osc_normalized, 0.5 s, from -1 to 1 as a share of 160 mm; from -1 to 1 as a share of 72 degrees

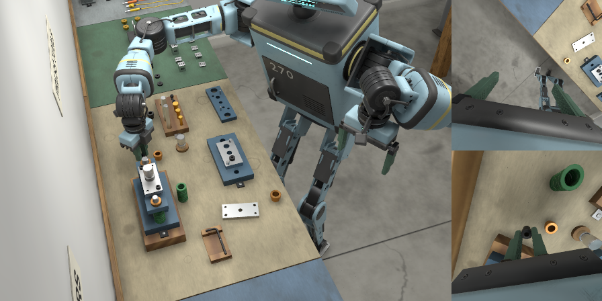R 584 -238 942, 1 1 -100, -98 -21 -1, 20. L 376 398 1204, 0 0 -100, 0 -100 0, 110. Base. Camera 1163 718 2060, -49 -49 -72, -68 74 -4

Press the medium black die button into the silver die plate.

[-0.530, 0.508, 0.234, 0.000, 0.001, -0.195, 1.00, 0.000, 0.000, 0.000, 0.000, 0.000, 0.000, -1.00, 0.000, 0.000, 0.000]
